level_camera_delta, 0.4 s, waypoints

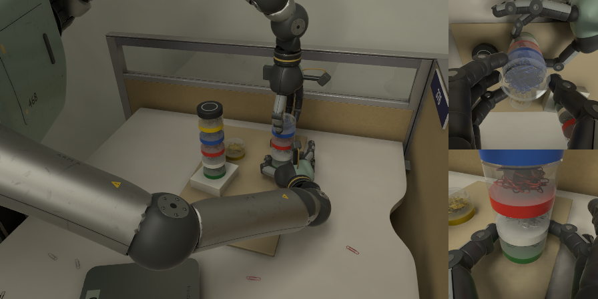R 125 570 743, -11 19 97, 99 -6 12, 51, tips 0 -36 144, 23 78 145, 0 33 147, -23 77 145. L 124 461 751, 0 100 0, -41 0 -91, 53, tips 0 37 145, 23 -26 147, 0 -33 147, -23 -24 146. Base. Camera 609, -3 59 81, 100 5 0

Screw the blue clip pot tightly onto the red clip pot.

R500500500500500500486t500529491i500500500m500454481r500500500 L500500500500491500502t500501500i500499500m500499500r500499500 B500500500
